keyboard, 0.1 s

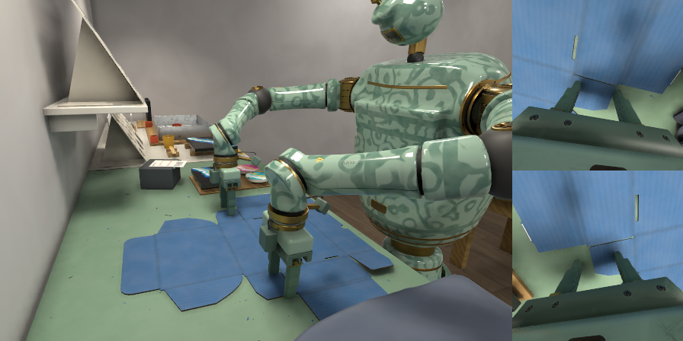R -75 377 841, 3 100 -7, 37 -7 -93, 60. L 54 375 513, -3 100 6, 36 7 -93, 60. Base. Camera 391, 1 30 95, 100 -2 0

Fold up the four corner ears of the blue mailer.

R> d1 r9 L> r8 s1
